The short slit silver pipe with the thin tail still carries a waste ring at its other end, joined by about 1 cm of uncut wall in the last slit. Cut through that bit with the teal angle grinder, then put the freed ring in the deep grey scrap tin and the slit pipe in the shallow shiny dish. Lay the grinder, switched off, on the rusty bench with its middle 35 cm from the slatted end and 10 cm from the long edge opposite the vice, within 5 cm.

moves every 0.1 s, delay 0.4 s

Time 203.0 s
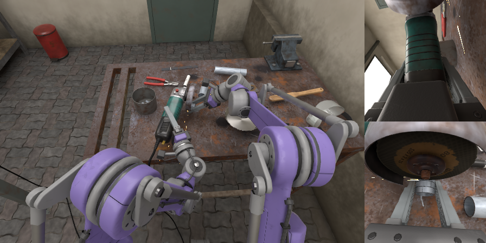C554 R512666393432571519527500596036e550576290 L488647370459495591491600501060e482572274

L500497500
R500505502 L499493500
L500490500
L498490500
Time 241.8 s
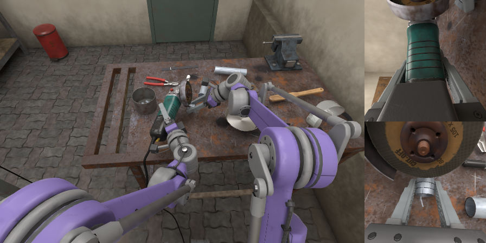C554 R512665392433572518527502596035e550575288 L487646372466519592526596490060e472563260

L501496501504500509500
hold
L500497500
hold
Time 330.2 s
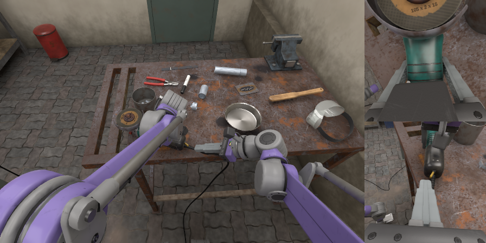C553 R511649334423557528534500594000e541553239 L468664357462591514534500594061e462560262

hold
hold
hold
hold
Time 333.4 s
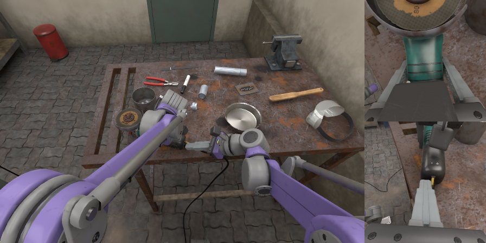C554 R509659340423557528534500594000e548557250 L473667357462591514533499594061e467563263

R524483495
R522484495
R513490497
R504497499
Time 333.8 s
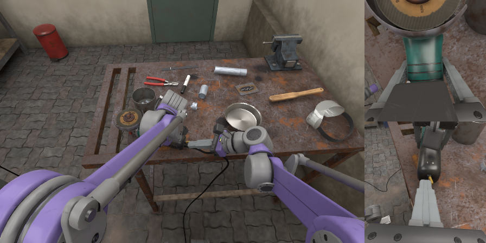C553 R507654340423557528534500594000e543554249 L468664357462591514534499594061e462560262

hold
hold
hold
hold
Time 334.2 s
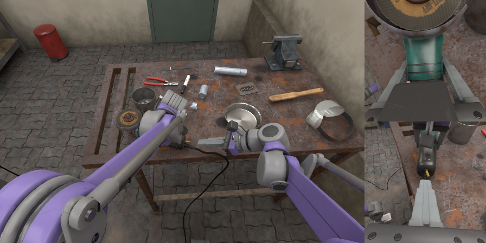C554 R519652339423557528534500594000e547556244 L473667357462591514534499594061e467563262

hold
hold
hold
hold
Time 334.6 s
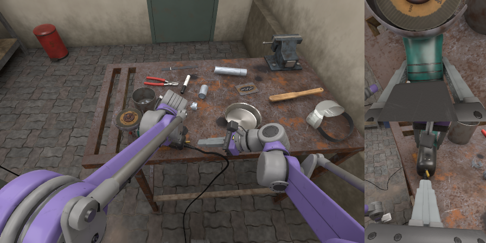C553 R514649339423557528534500594000e542553243 L468664357462591514534499594061e462560262

hold
hold
hold
hold
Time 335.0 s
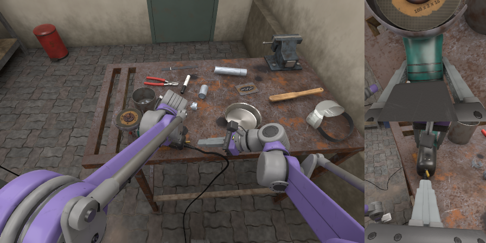C553 R514649339423557528534500594000e542553243 L468664357462591514534499594061e462560262

hold
hold
hold
L500500500499500500513
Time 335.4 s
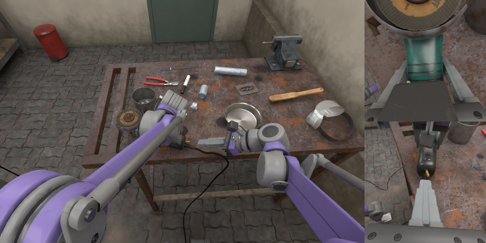C553 R514649339423557528534500594000e542553243 L468664357462591514534499594061e462560262

hold
hold
L500500500500500500500
hold
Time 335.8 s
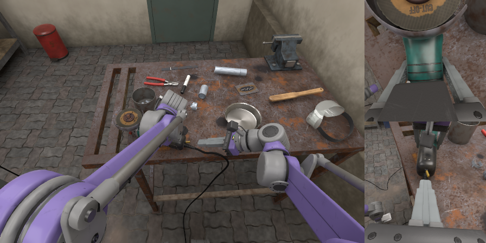C553 R514649339423557528534500594000e542553243 L468664357462591514534500594061e462560262

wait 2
L504489498
L510475496
L514467495
L515466496500500499480
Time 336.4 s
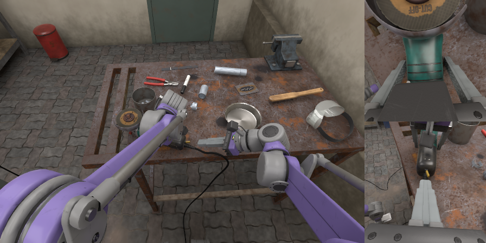C553 R514649339423557528534500594000e542553243 L468664357462591514534500594074e462560262

L516472504499501497500
L518480514497502493500
L520488524495503490500
L521493531494503487500
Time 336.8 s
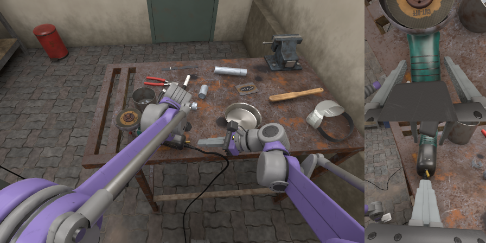C553 R514649339423557528534500594000e542553243 L472653355462591514534500594074e461558257

L521496534494503485500
L521496534494504485500
L520498533495503487500
L520501532496502489500
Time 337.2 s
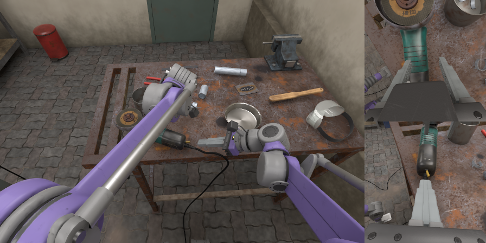C553 R514649339423557528534500594000e542553244 L481645363473596510537501593054e463561264

L519507529498502492500
L517514526499502495500
L516518524
L516519523
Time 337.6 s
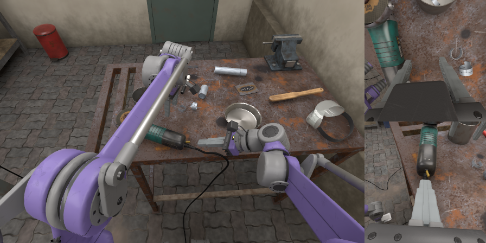C553 R514649339423557528534500594000e542553243 L489644376492600502541501591054e465567275

L511514516
L504506506
hold
hold
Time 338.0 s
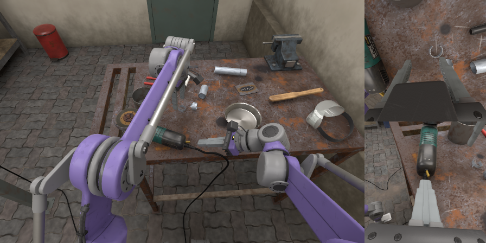C553 R514649339423557528534500594000e542553243 L497650389500600500543500590054e470581290

L499510500
L498521501
L498523501
L499520500
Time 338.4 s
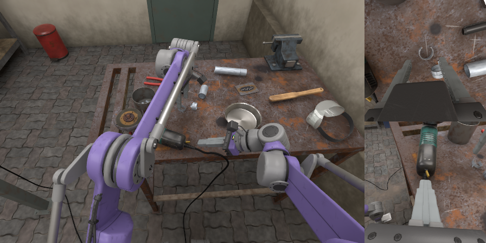C554 R519652339423557528534500594000e547556244 L504656392500600500543500590054e476586292

L500516500
L500512500
L500506500
hold
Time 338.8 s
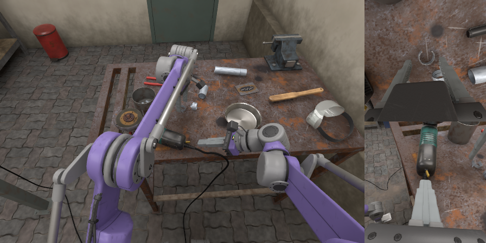C554 R519652339423557528534500594000e547556244 L504663392500600500543500590054e476587292

L500500500
L500500500500500500460
L500500500500500500460
L500500500500500500460
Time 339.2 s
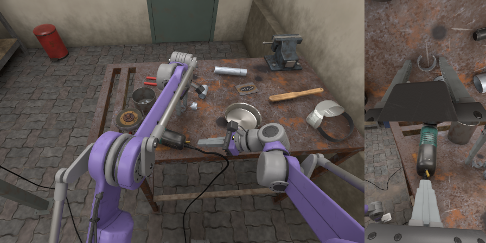C554 R519652339423557528534500594000e547556244 L504668392500600500543500590054e476588293

L500500500500500500460
L500500500500500500464
hold
hold
hold
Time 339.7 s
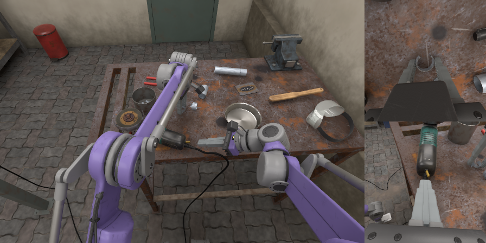C553 R514649339423557528534500594000e542553243 L498665392500600500543500590036e470585293

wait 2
R509496516498499495540 L499481500
R517491532497498490540 L498462500
R520489538496497489540 L496456500
R519490537496497489540 L494459500
R517492537496497488535 L485467502500501501500
R513493536497498488500 L474476503501502501500
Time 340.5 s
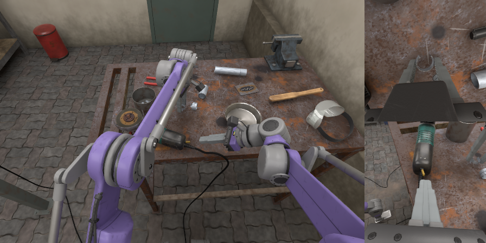C553 R517647344426561526533500594000e542553245 L498659392500600500543500590036e470584292

R507497536497499489500 L462487505501502502500
R500501534497499489500 L454495506501503502500
R494506533497500489500 L450499507501503502500
R489508533497501490500 L450499506501503503500
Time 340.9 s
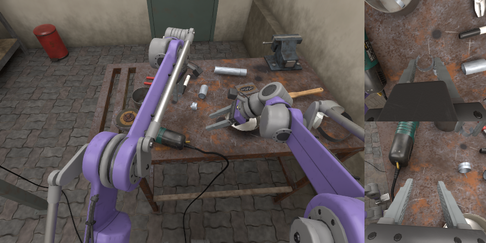C554 R530647360436575519529500596054e550558255 L499646392499600500544500590036e474586292

R487510532497501490500 L450498506501504503500
R486511532498500489500 L454498506501504502500
R485511531498500489500 L471499504501502501500
R486510529498501490500 L490500501
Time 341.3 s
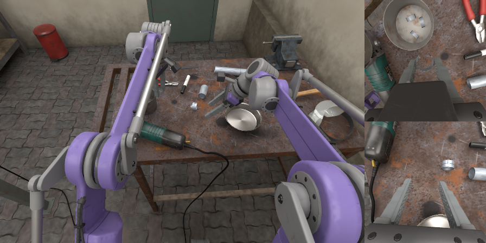C554 R529648375449585514528501596054e551562266 L478644395497600502548500588036e468584291

R492506518499501494500
L501500500500500501500
R500499500500500500500
hold
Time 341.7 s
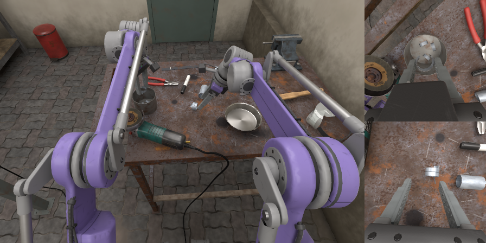C553 R517649389464593510528500596054e543566279 L458640397495600503552500586036e457580291

hold
R498509501 L501514500500500499500
R495516502 L500528499499500498500
R494519503 L499533499
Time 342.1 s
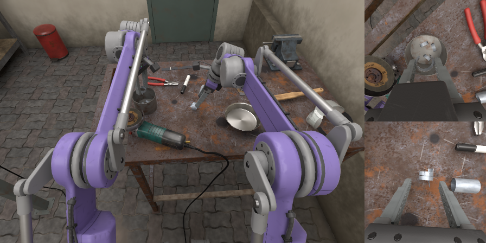C554 R521653392467594510529500596054e546572284 L463643397494600504551500586036e463583291

R494518503500499500500 L499532499499500498500
R495516502 L500528499
R496513502 L500523499499500499500
R496511501 L500518500
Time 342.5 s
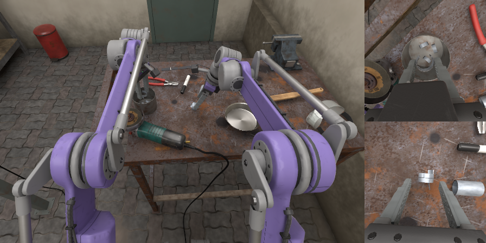C554 R520658393467594510529500596054e546573286 L463651397495600503551500586036e462583291

R497509501 L500514500
R498505501 L500508500
hold
hold
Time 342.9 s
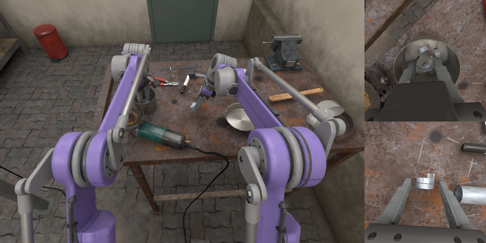C554 R518665394467594510528500596054e545575289 L463663396497600502552500586036e462585292

R500500499500500500460 L500500500500500500510
R500500500500500500460
R500500500500500500460
R500500500500500500463
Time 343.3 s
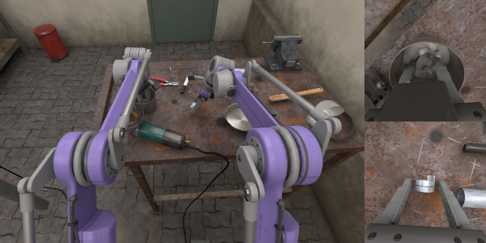C554 R517666394467594510528500596054e545576289 L463665396497600502552500586036e462585292

hold
hold
hold
hold
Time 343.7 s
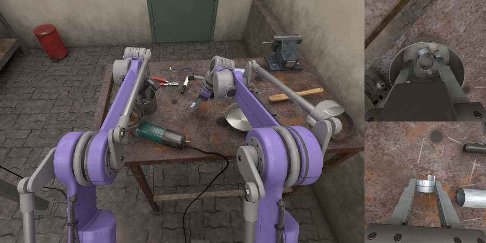C553 R512663393467594510528500596035e539573289 L458662396497600502552500586046e456582292

R502485500 L500481500
R505471500 L500461500
R508467498 L500453499
R511471497 L501456497500500500530
R520480493 L505464490
R530489489 L509475480
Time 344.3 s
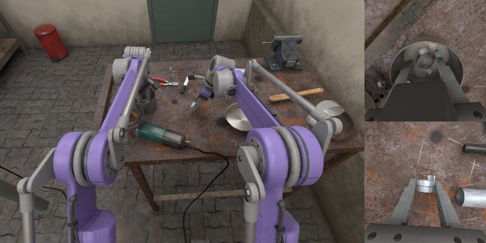C553 R512660394467594510528500596035e540572288 L457659396497600502552500586046e456582292

R537494485 L515486467
R541496483 L519495458
R542498483 L519500456501499502500
R542499483 L518503459502498504500
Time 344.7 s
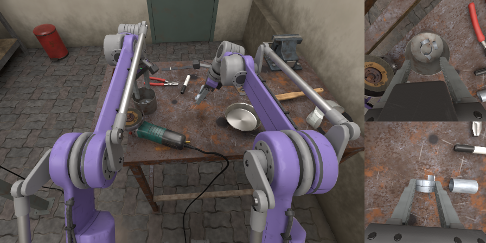C553 R518648392467594510528500596035e541569284 L458640394497600501552500586064e457579289

R541499483 L515508466503496508500
R541499483 L512512471505494511500
R542499483 L511514473506492513500
R539499484 L510514473506492514500
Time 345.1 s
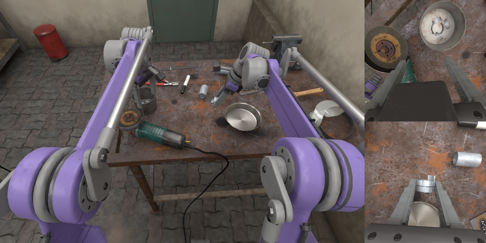C554 R540650386467594510528500596035e551568278 L471640378496600503551500586076e463569273

R524499491 L510514474506492514500
L509513476506493513500
R500500500 L505508486504496508500
R499500500 L501503495501498503500
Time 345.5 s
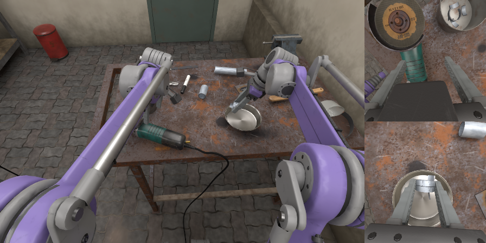C554 R559649378467594510528500596035e555566274 L477645364480598509543500590076e465562260

hold
hold
R500510501 L495511501
R501521501 L491522502
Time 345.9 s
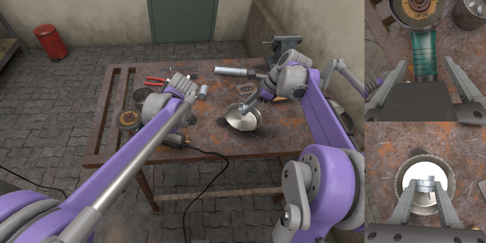C554 R565649376467594510528500596035e556565273 L480650355462591515535499594076e466560255

R501525501 L489526504
R501524501 L490525504
R501521501 L491522502
R500517500 L493518501
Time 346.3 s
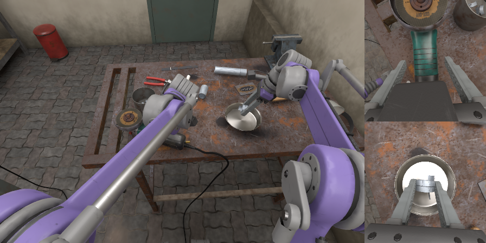C554 R565651376467594510528500596035e556566273 L480652354462591514534500594076e466561256

R500513500 L494513501
R500510500 L496510502
R500510500 L498506502
hold
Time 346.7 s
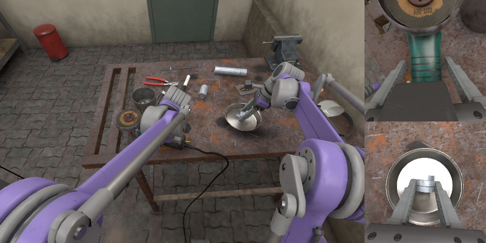C554 R565662376467594510528500596035e558568277 L475664356462591514534500594076e467563260

hold
R500508500499500499513 L500500501500500500460
L501500501500500500460
L501500501500500500460
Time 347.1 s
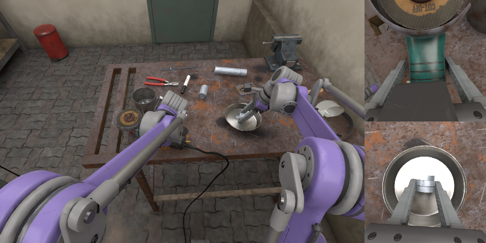C553 R560660376467594511528499596035e552565278 L468664357462591514534500594076e462560262

L501500501500500500460
L499500500500500500490
L499500500499500500490
L499500500499500500490
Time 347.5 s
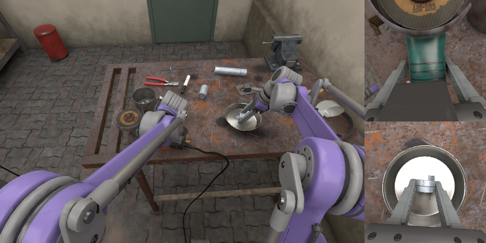C553 R560661376467594510528499596043e552565278 L468664357462591514534499594064e462560262

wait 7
R504489498 L500493500
R509475496 L501487500
R512466495 L507485500
R514466494 L515488499
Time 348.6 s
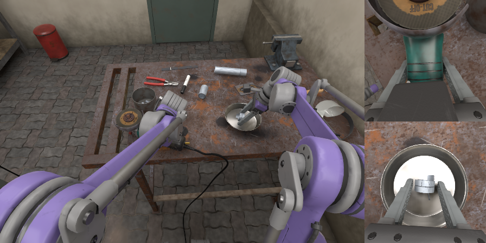C554 R565665376467594510528500596047e558568278 L473667357462591514534499594061e467563262

R515469493 L523488499
R517471492 L527491500
R518471489 L527495500
R518474489 L524498499
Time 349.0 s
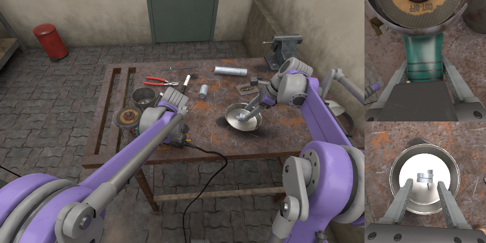C553 R564650374467594510528500596048e552563274 L470661356463592514534500594061e462559260

R511485493 L516500499
R504495497 L508503499
L504505499
L502505499
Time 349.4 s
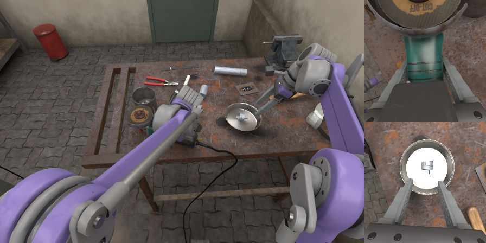C554 R578640370467594510528500596048e558564269 L487663356462592513534500594061e471564263

L501502499
hold
hold
L500497500
